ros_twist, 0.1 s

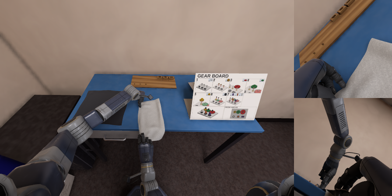R 403 34 854, 93 12 -34, 33 4 94, 0, tips 15 43 123, 24 53 125, 6 55 125, -10 43 56, -22 42 51. L 667 42 856, 2 0 -100, -97 26 -2, 27, tips 15 -14 124, 16 -68 124, 6 -44 72, -10 -40 64, -21 -39 58. Base. Head 0 46. Camera 113 1 1478, 70 0 -72, 0 -100 0

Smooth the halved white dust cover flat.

right_twist: {linear: {x: 0.000, y: 0.000, z: 0.000}, angular: {x: 0.00, y: 0.00, z: 0.00}}
right_gripper: {position: 0.000}
right_thumb: {thumb_x: 0.000, thumb_y: 0.000, thumb_z: 0.000}
right_index: {index_x: 0.000, index_y: 0.000, index_z: 0.000}
right_middle: {middle_x: 0.000, middle_y: 0.000, middle_z: 0.000}
right_ring: {ring_x: 0.000, ring_y: 0.000, ring_z: 0.000}
right_little: {little_x: 0.000, little_y: 0.000, little_z: 0.000}
left_twist: {linear: {x: 0.000, y: 0.000, z: 0.000}, angular: {x: 0.00, y: 0.00, z: 0.00}}
left_gripper: {position: 0.000}
left_thumb: {thumb_x: -0.001, thumb_y: 0.012, thumb_z: 0.007}
left_index: {index_x: 0.000, index_y: 0.000, index_z: 0.000}
left_middle: {middle_x: 0.000, middle_y: 0.000, middle_z: -0.017}
left_ring: {ring_x: 0.000, ring_y: 0.001, ring_z: -0.014}
left_little: {little_x: 0.005, little_y: 0.000, little_z: -0.015}
cmd_vel: {linear: {x: 0.000, y: 0.000}, angular: {z: 0.00}}
head: {pan: 0.00, tilt: 0.00}
